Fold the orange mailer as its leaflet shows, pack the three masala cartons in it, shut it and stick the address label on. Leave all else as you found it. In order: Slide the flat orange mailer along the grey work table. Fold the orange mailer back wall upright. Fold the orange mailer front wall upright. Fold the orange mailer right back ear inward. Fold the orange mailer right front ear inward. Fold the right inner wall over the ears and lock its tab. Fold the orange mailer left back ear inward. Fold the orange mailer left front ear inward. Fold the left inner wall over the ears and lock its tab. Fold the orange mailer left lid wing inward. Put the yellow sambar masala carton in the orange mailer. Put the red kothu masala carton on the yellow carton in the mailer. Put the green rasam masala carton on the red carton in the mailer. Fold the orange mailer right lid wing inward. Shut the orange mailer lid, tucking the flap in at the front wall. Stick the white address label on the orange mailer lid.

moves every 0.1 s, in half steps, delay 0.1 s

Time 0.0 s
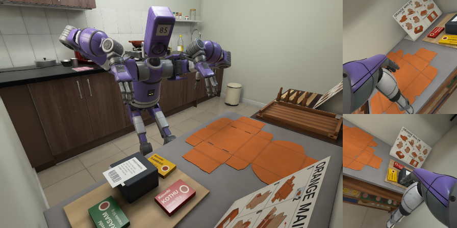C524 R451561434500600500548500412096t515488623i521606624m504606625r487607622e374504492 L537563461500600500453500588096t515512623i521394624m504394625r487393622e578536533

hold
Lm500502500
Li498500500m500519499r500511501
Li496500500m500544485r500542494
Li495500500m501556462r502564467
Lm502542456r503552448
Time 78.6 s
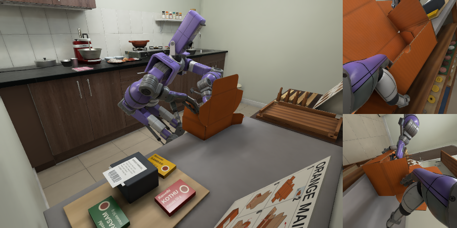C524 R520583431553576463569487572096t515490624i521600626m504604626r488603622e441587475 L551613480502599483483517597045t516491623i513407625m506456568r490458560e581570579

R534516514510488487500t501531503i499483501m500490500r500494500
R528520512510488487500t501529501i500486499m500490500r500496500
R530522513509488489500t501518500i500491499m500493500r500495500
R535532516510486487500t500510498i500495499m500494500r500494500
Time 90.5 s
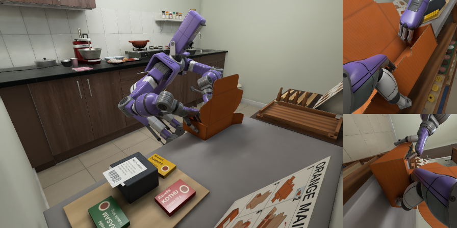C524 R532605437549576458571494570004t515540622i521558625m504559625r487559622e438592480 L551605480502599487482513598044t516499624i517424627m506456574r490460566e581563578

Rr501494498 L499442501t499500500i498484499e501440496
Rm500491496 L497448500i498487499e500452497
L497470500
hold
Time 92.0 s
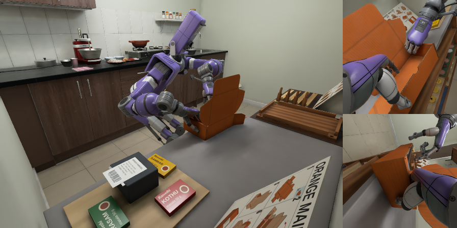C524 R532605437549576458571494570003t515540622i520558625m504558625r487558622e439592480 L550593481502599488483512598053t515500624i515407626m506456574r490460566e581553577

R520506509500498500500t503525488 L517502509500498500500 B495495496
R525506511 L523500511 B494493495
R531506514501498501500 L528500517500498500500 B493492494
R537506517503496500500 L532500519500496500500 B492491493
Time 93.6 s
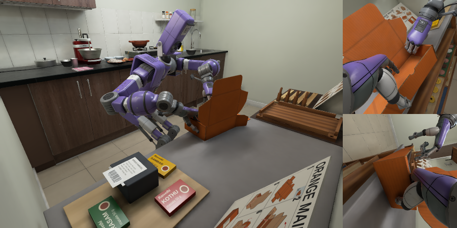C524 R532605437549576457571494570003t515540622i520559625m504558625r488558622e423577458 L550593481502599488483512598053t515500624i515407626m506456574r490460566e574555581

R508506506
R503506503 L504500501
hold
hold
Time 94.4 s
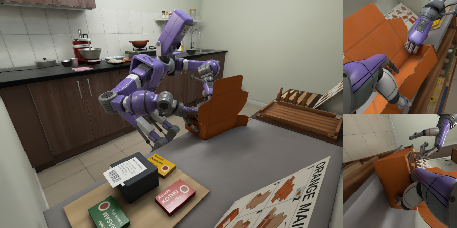C524 R532605436549576458570494571003t516541622i520559625m504558625r488557622e423576457 L551593481502599488481512597053t515499624i515407626m506456574r490460566e574555581

R492500469500488500500 L517504509497484506500t500499500i500500499m500500501r499500500
R492502463500486500500 L517504509496484504500t500492500i500506500m500500499r500500499
R492500460500486500500 L517504509496484504500t500504499i500497499m500500501r500500501
R492500458500484500500t502524488i500484494 L517504509496486504500
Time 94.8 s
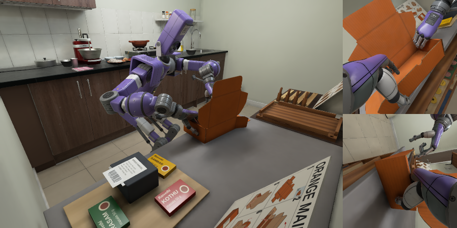C524 R530605429553576463563494578003t516541622i520560625m504558625r488557622e426576456 L555594484499599484468515594043t515492625i515412626m506456574r490460565e575557585

R490500453500484500500 L518504507496486504500
R490500453500484500500 L518504507496484504500t500502500
R490500453500482500500 L517504509497484506500
R490500453500482500500 L517506509497486506500
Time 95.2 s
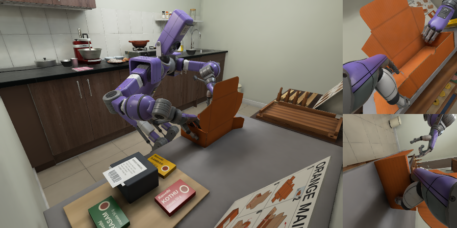C524 R528605419558576470553494585003t517541622i522560626m504558625r488557622e432575453 L559595485498598481457516589049t515497624i515409625m506456575r490460566e576560587

R492500455500482500500 L518506510496486504500
R495500458500484500500 L518504510496484504500
R495500460500486500500 L517504509496484504500e503502511
R493500465499488501500 L517504509496484504500
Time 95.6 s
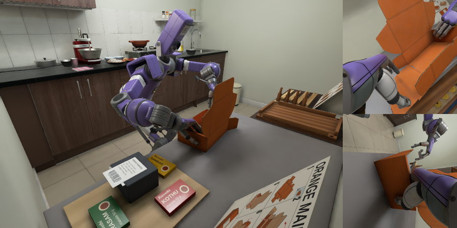C524 R527605411561576477542493590003t517541622i522560626m504558625r488557622e441577451 L562596487496598478448517584049t515497624i515409625m506456575r490460566e576561589

R495500472499488501500 L517504509497484506500
R496500476500490500500t500521490i498486494r500497499 L518504507497484506500
R497500480500492500500t501523489i498485494 L517504506496486504500
Rt499516493i499489496m501494497 L508504506
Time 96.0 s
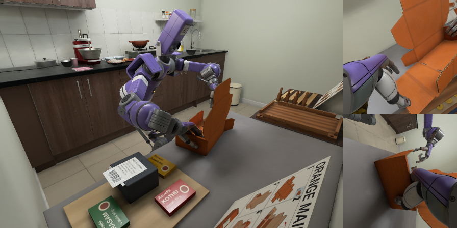C524 R526605405563576483534494594003t517541622i521560625m504558625r488557622e452576449 L566596488495597475438517576049t515497624i515409625m506456575r490460566e576562591

L503502503
Rt500517492i500488496m500493497
Rt500516493i499489496
hold
hold
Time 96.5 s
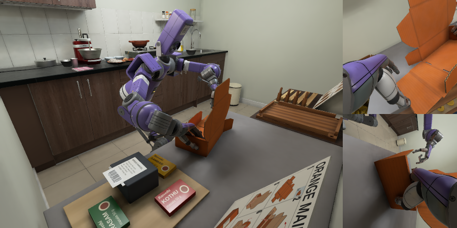C524 R525605403563576484532494595003t516541622i520560625m503558625r487557622e455575449 L567597489495596474435517574049t515497624i515409625m506456575r490460566e576563592

R500498500t500517493i500488496m501493497
R500498503t500522490i500486495m501492496r501496499
R500498503t501524488i500484494m501491496
Rt500518492i500488496m501493497
Rt499516493i500489496
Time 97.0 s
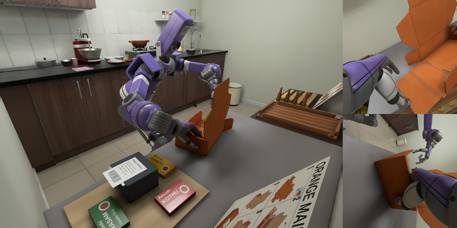C524 R525605404563576484532494595003t516540622i521560626m505558625r488557622e454576449 L567597489496596474435517574049t515497624i515409625m506456575r490460566e576563592

hold
Rt499509496i500494498m500496498r500498499
Rt500501500i500499500m500499500r500499500
Rt500499500i500501500m500501500r500501500
Rt500499500i500502500m500502500r500502500
Rt500499500i500502500m500502500r500503500
Rt500498500i500503500m500503500r500503500
Rt499490501i500507500m500508500r500511500
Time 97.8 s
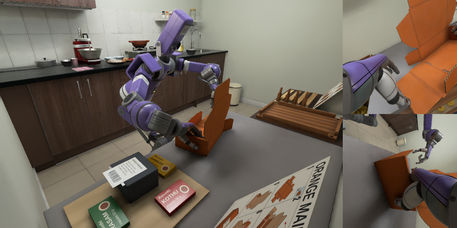C524 R525604404563576484532494595009t516538623i521563626m505561625r488559622e454576449 L567597489496596474435517574049t515497624i515409625m506456575r490460566e576563592

Rt499487501i500507500m500509500r500511499
Rt499489501
hold
hold
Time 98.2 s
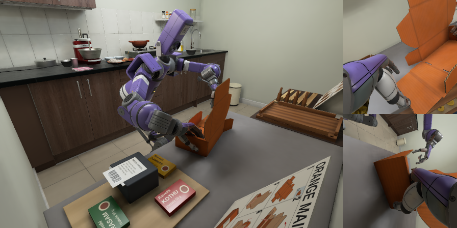C524 R525604404563576484532494595029t515526624i521570626m504570625r488570622e454576449 L567597489496596474435517574049t515497624i515409625m506456575r490460566e576563592

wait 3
Rt500499501
hold
R490488504t500495501i500505500m500505500r500504500
R474462514t500492500i500508500m500508500r500507500
R463436522t500497500i500503500m500503500r500503500
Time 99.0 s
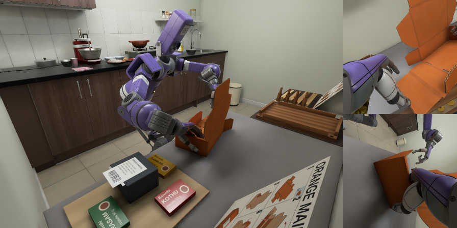C524 R525604404563576484532494595033t515523625i521571626m504571626r488572621e453575449 L567597489495596474435517574049t515497624i515409625m506456575r490460566e576563592

R466420522t500494500i500505500m500505500r500506500e451468498
R476430515503504503500t500490500i500509500m500509500r500510500e462462498
R487462507508518509500t500485500i500515500m500515500r500515500e467472501
R493486504513528513500e467480504
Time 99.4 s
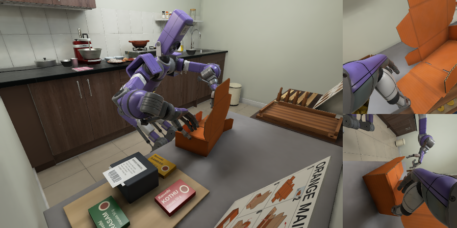C524 R518588408561577482535494593054t515512625i521581626m504581626r488582622e441568449 L567597489495596474435517574049t515497624i515409625m506456575r490460566e576563592

R494494506514532514500e466480505
R496494507513532516500i500502499
R496492507513532516500
R496492507514532514500 L500500500
